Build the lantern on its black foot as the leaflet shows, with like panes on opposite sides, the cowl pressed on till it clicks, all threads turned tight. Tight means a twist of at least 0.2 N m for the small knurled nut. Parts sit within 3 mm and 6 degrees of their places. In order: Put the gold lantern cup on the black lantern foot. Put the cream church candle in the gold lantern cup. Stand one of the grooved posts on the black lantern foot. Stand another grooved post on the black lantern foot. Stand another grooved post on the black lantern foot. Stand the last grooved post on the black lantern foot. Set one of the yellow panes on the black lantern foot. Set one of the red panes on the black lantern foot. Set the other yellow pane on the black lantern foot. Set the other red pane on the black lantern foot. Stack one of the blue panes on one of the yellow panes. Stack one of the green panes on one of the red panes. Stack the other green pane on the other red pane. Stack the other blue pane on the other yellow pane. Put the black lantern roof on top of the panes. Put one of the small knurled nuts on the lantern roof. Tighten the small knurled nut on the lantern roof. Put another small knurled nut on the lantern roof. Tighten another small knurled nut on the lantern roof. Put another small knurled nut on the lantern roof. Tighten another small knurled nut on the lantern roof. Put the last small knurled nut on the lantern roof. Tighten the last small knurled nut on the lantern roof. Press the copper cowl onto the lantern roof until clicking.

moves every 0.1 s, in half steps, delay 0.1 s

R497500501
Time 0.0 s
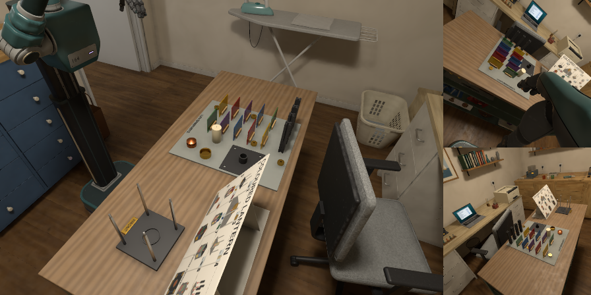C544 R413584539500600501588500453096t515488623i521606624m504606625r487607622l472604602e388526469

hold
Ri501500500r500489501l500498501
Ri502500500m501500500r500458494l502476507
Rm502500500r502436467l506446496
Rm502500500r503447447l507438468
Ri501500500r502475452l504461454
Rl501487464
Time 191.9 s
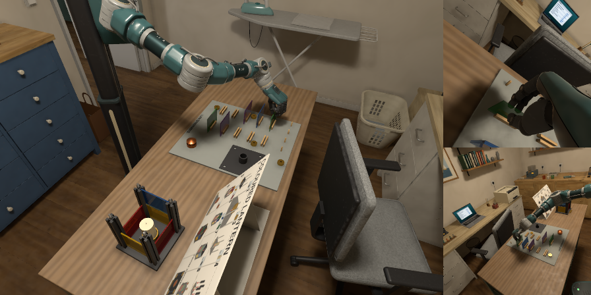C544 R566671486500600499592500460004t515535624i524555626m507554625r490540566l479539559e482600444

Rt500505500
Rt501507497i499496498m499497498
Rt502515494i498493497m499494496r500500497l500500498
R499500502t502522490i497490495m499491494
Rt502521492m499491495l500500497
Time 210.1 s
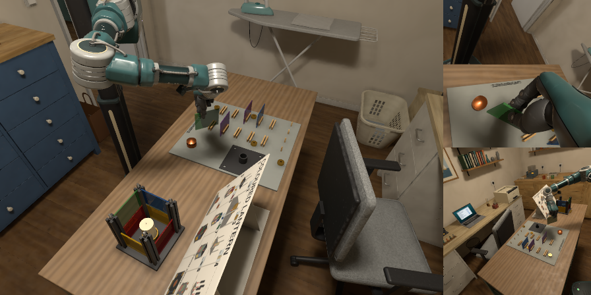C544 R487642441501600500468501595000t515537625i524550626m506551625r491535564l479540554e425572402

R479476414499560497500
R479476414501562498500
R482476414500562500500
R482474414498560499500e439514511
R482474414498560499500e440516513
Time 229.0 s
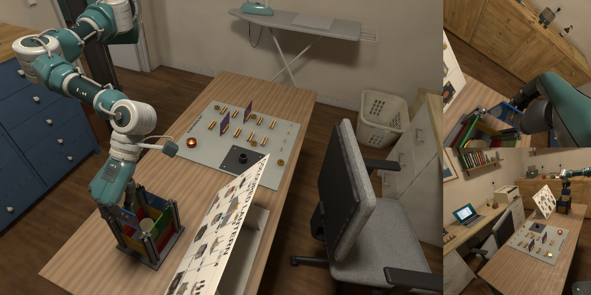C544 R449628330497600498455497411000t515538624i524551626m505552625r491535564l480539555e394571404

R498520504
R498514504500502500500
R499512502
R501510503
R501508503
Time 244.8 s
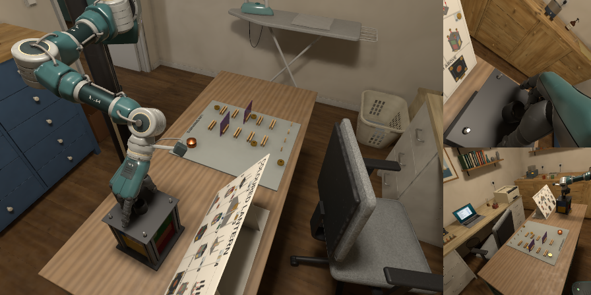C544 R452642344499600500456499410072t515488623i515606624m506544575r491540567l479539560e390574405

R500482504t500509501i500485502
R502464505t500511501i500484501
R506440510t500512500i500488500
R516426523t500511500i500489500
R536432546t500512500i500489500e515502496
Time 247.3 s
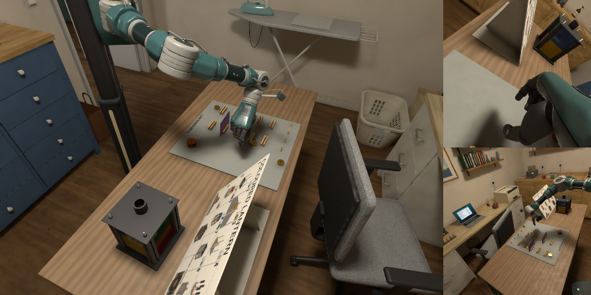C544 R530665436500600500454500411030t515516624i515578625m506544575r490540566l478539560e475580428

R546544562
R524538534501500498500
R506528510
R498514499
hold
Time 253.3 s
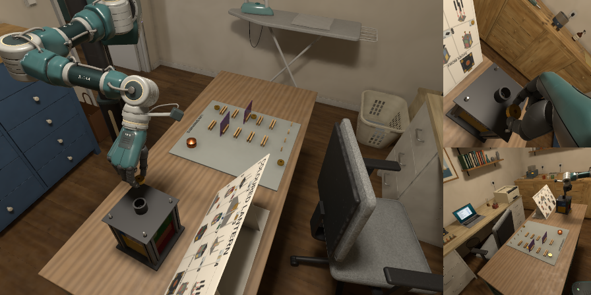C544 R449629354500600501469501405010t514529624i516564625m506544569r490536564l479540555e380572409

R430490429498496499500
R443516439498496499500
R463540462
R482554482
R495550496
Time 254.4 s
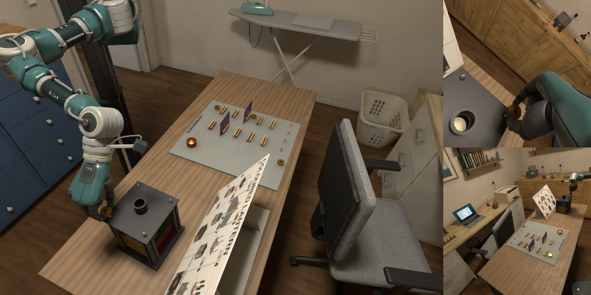C544 R433638338499600501472500404010t514529624i516564625m506544569r490536564l479540555e374574412

R503500504
R505500504
hold
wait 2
R503500504498500504500
R502502505497500505500
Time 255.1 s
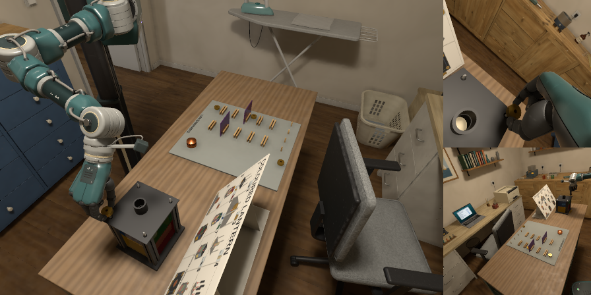C544 R433639338499600500472500404010t514529624i516564625m506544569r490536564l479540555e374574412

R504506506497500505500
R502510505
R503512504499500502500
R501510503
R501510503
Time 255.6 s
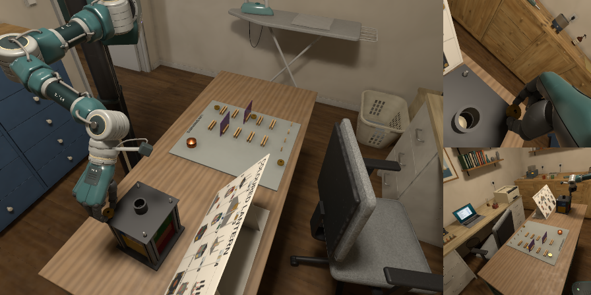C544 R433641338496600499472498404010t514529624i516564625m506544569r490536564l479540555e375574411

R501508503
R501504503
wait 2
Rt501508498i501492498r500499501
Rt500501500i500500501r500500499
R504498502t500499500i500501500r500500499
R501496503t500498500i500501500r500501500
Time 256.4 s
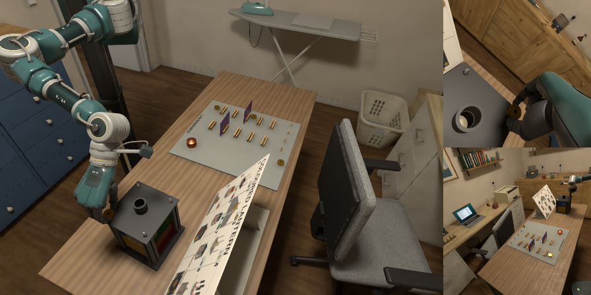C544 R433643338496600499472498404012t514528624i516565626m506544569r490535564l479540555e375574411

R501498503i500502499
R501500503t500498500i500503500
Rt500498500i500503500
hold
Rt501499500m500500502r500502501l500500502
Rt501499500i499501500m500499503l500499502
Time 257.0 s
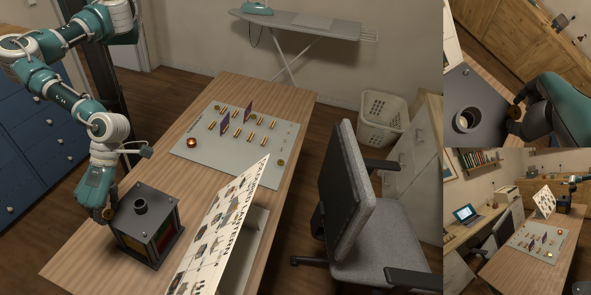C544 R433643338496600499472498404017t513524624i516569625m506544569r490536564l479540555e376574411

Rt501499500i499501500m500500504r500498501
Rr500498500
Rr500498500
Rr500498501
hold
hold
Rr501499501
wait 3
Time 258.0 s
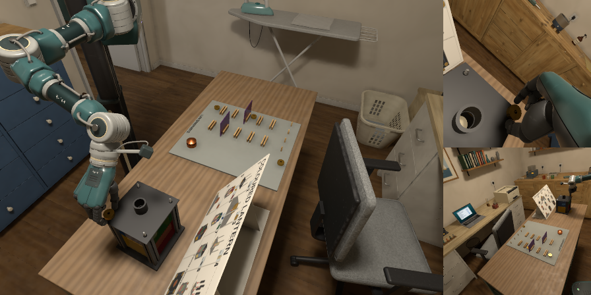C544 R433643338496600499472498404018t514524624i515570625m506544573r491533567l479539557e376574411

R500500500501500498500e503510499
R497502496502500496500
R496502494501502494500
R498500495500500496500
R509500491501496498500
R518500486500494500500
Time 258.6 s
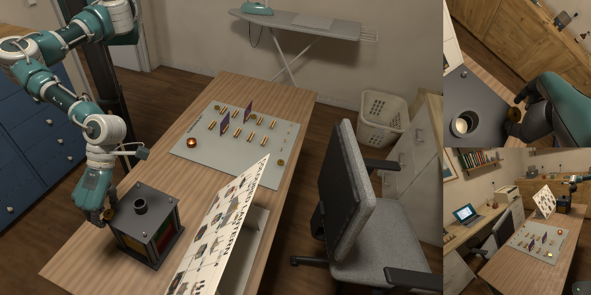C544 R433643337499600500472500404020t514522624i515570625m506544573r491533567l479539557e375576411

R518500480500492500500
R510498474500490500500
R499498475500490500500
R488498479498492499500
R478498485498492499500
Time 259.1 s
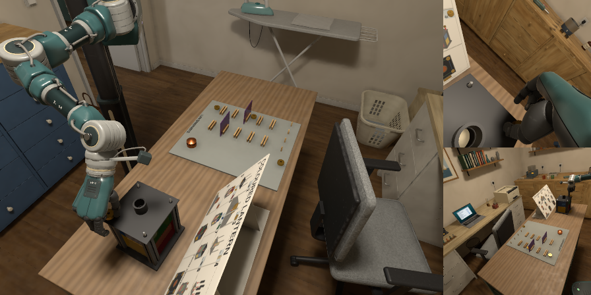C544 R436643331499600501480501402023t516519625i515570625m506544573r491533567l479539557e378576410

R472498493499492502500
R469498505499492502500
R468500516500490500500
R473500525500490500500
R483502532500490500500
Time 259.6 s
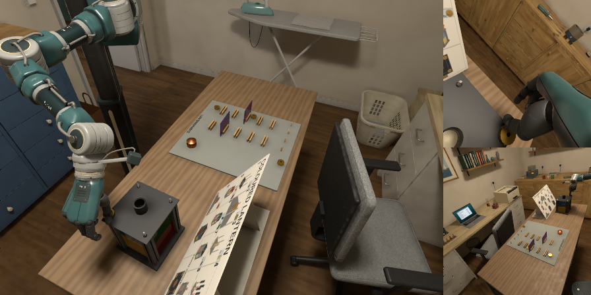C544 R431643329500600500486500401010t522531623i515570625m506544573r491533567l479539557e374576412

R501502536500490500500
R516502532500490500500
R527500522499490502500
R532500513499490502500
R536500504500490500500
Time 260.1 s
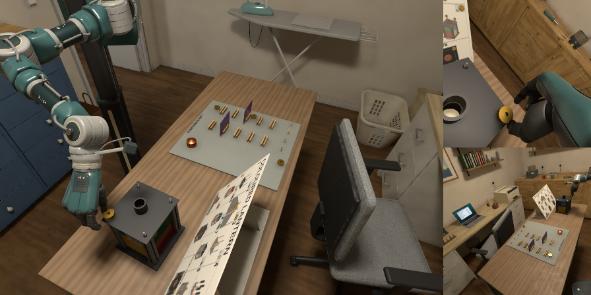C544 R430643336499600500494500400017t511524624i515570625m506544573r491533567l479539557e369575414

R535500497501490498500e525510485
R528498487500492500500e524510487
R518498477500492500500
R508498475500492500500
R495498478498492499500
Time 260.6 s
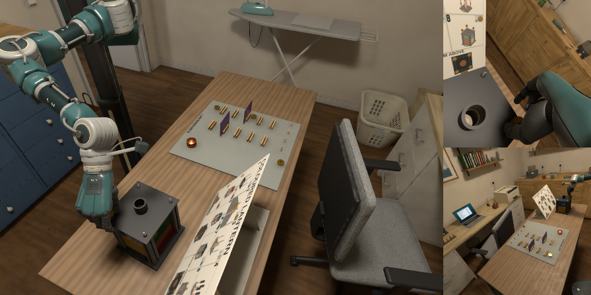C544 R438643334499600500503500400023t515518625i515570625m506544573r491533567l479539557e374576412

R484498483498490499500
R475498488500490500500
R470498497499492502500
R468498507499492502500
R473500520500490500500
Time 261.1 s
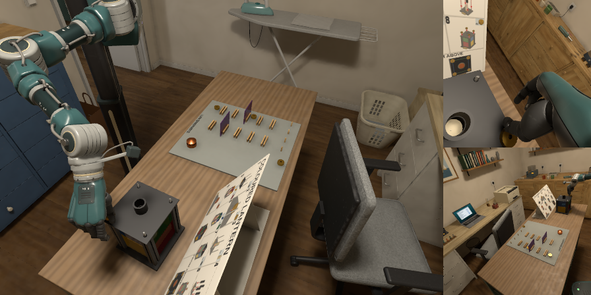C544 R435643329500600500511500401015t520527624i515570625m506544573r491533567l479539557e374576412

R480500528500490500500
R493500534500490500500
R506500534500490500500
R519500529500490500500
R529500523500492500500
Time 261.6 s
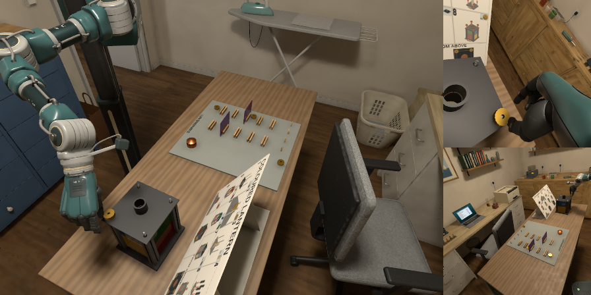C544 R430643334500600500519500402014t513528623i515570625m506544573r491533567l479539557e367575416

R535500515500492500500
R536500504500490500500
R533500491500490500500
R526498483500492500500
R515498478500492500500
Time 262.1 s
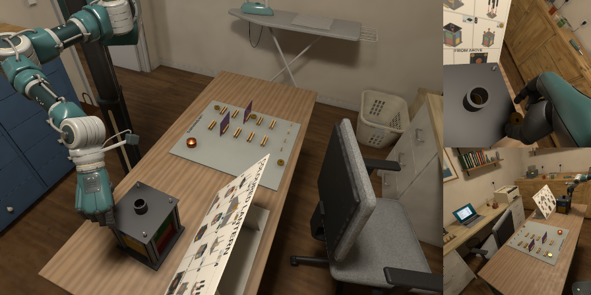C544 R437643336499600500528500404024t513518625i515570625m506544573r491533567l479539557e370575414

R505498476498492499500
R491498478498492499500
R481498484500490500500
R473498491500490500500
R469498501499490502500
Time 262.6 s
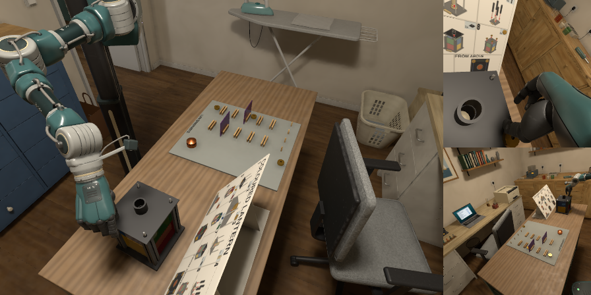C544 R438643330500600500535500406018t520524624i515570625m506544573r491533567l479539557e373576412

R468500511499492502500
R474500521500492500500
R485500531500490500500
R496500536500490500500e483512512
R510500534500490500500e493512505
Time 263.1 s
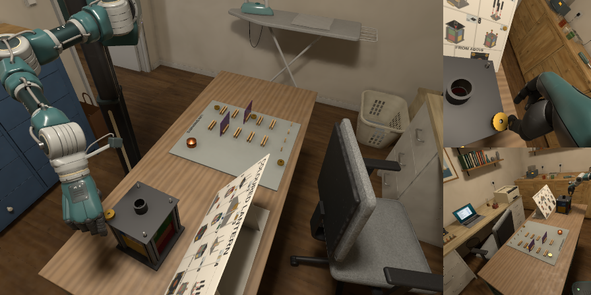C544 R431643332500600499542499409011t513531623i515570625m506544573r491533567l479539557e367576416

R524500529500490500500
R531500519500490500500
R533500509500492500500
R533500500500492500500
R531500491500492500500
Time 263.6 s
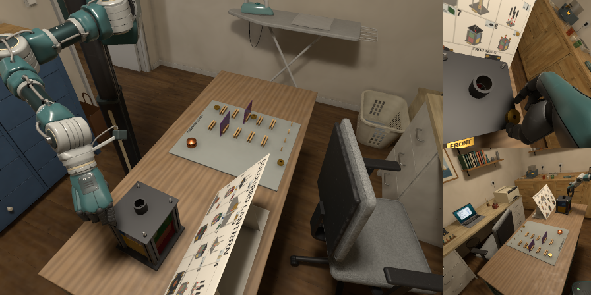C544 R436643337499600499550500413023t511519624i515570625m506544573r491533567l479539557e366576416

R522498482500490500500
R513498477500490500500
R498498477500492500500
R488498479498492499500
R478498485498490499500
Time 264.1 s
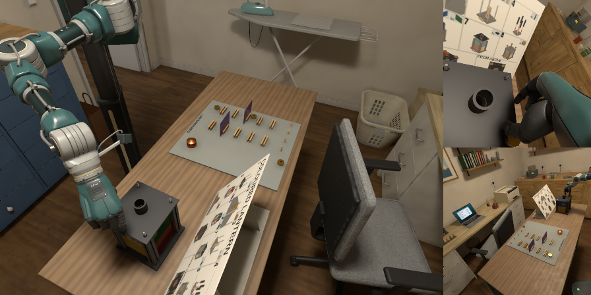C544 R441643332500600500557500418019t519523624i515570625m506544573r491533567l479539557e372578413

R469500494500490500500
R469500505499492502500
R471500515499492502500
R479500525500490500500
R486500533502490501500
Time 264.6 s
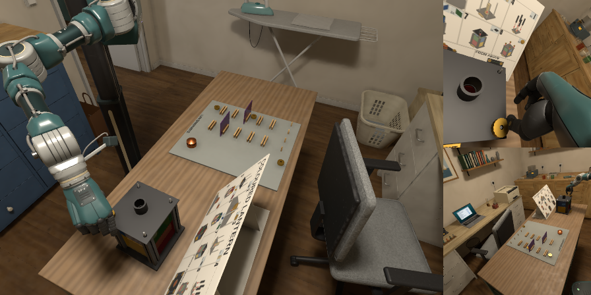C544 R435643330500600499563499422010t515532622i515570625m506544573r491533567l479539557e369580415

R501500536502490501500
R510500534500492500500
R507502528
R498502519
R495502511
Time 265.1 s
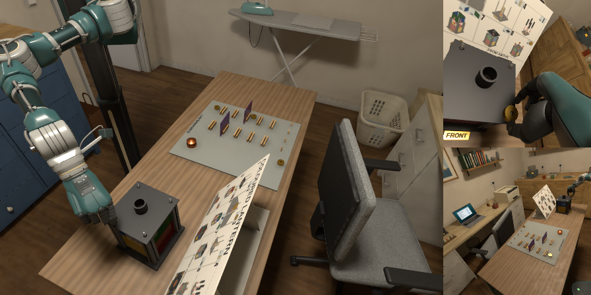C544 R433643337500600499568499427019t513523624i515570625m506544573r491533567l479539557e364580418

R497500505
hold
hold
R504498500
R508498497
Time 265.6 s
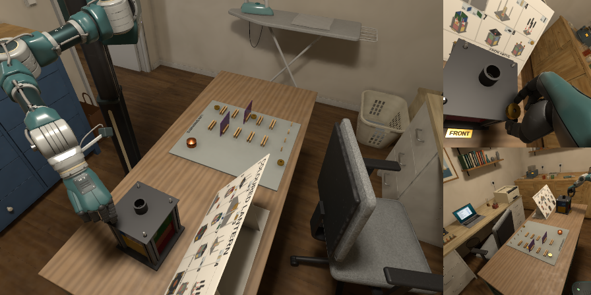C544 R433644338500600499568500427019t514523624i515570625m506544573r491533567l479539557e364580419

R511498496
R512498499
R518496504
R525498508
R531498504
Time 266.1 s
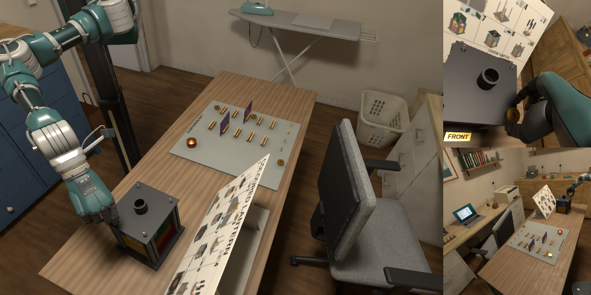C544 R435643337500600499568500427021t513520624i515570625m506544573r491533567l479539557e365580417

R533498496
R527498484500500500500
R516498476
R502500472
R490500475
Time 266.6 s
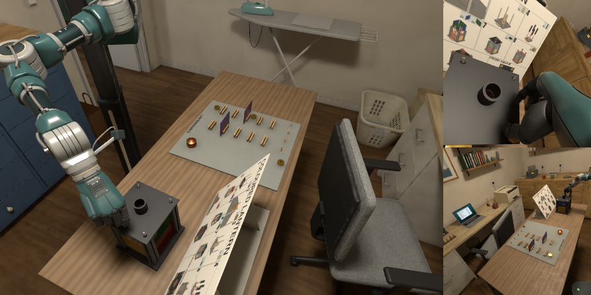C544 R441643335500600500568500427023t517519625i515570625m506544573r491533567l479539557e371580414

R478500481
R469498490
R466500501
R468500511
R474500523
